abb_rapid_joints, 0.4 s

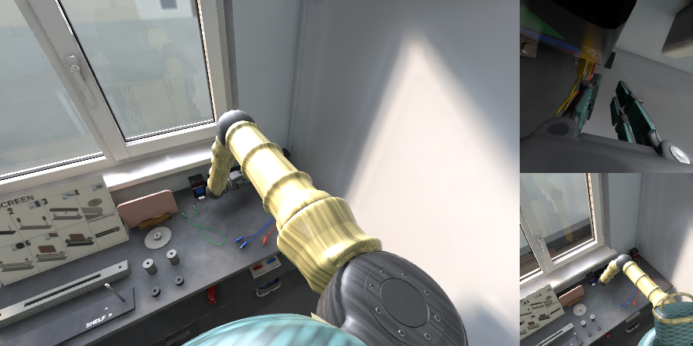R joints 93 21 7 70 -106 -91 66, 761 -649 94, -11 -99 -2, 1 -2 100, 27. Torso joints 751. Camera 111 -60 848, 54 -53 -66, -70 -72 0
MoveAbsJ [92.6,20.8,7.5,69.9,-106.0,-91.0,65.6], vmax, fine, tool0;
g_MoveTo 27.1;
Set_torso [751.3];

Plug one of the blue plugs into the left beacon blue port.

MoveAbsJ [98.5,23.1,8.9,79.0,-106.2,-85.5,62.8], vmax, fine, tool0;
g_MoveTo 35.9;
Set_torso [748.0];
